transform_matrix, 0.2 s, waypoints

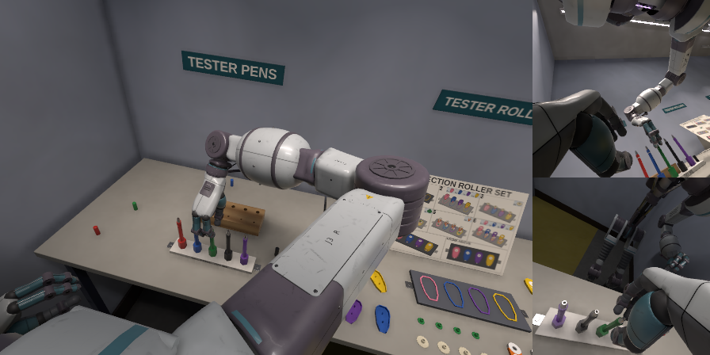R 577 -68 989, 10 -2 -99, -96 27 -10, 22, tips 22 37 153, 34 79 155, 9 80 155. L 293 177 966, 78 -57 -26, -22 15 -96, 30, tips 22 -33 154, 30 -83 155, 6 -84 154. Base. Camera 74 -304 1598, 79 13 -60, 23 -97 8
right matrix: -0.267 -0.958 0.103 0.577 -0.964 0.266 -0.017 -0.068 -0.012 -0.104 -0.995 0.989; gripper: 0.022; thumb: 0.022 0.037 0.153; index: 0.034 0.079 0.155; middle: 0.009 0.080 0.155
left matrix: -0.591 -0.215 0.778 0.293 -0.807 0.152 -0.571 0.177 0.005 -0.965 -0.263 0.966; gripper: 0.030; thumb: 0.022 -0.033 0.154; index: 0.030 -0.083 0.155; middle: 0.006 -0.084 0.154
base: 0.000 0.000 0.000

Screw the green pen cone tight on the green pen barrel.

right matrix: 0.217 -0.971 0.103 0.577 -0.976 -0.217 0.015 -0.066 0.008 -0.104 -0.995 0.987; gripper: 0.023
left matrix: -0.591 -0.214 0.778 0.293 -0.807 0.151 -0.571 0.177 0.005 -0.965 -0.262 0.966; index: 0.030 -0.083 0.154; middle: 0.006 -0.083 0.154
